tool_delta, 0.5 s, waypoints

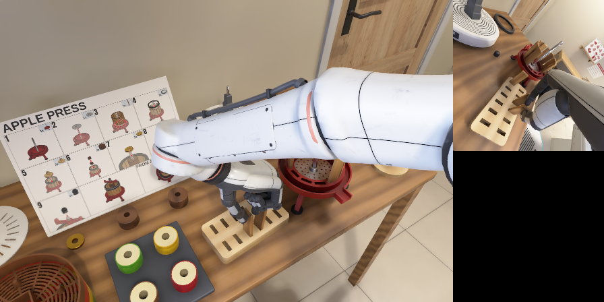R 51 598 426, 11 98 -15, 81 0 59, 5, tips 22 47 176, 23 85 178, 9 62 105, -14 57 94, -30 56 84. Base. Camera 711, 0 69 72, 100 0 0

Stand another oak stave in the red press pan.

R500500500500500500496t499506500i500491500r500500500l500500500 B500500500
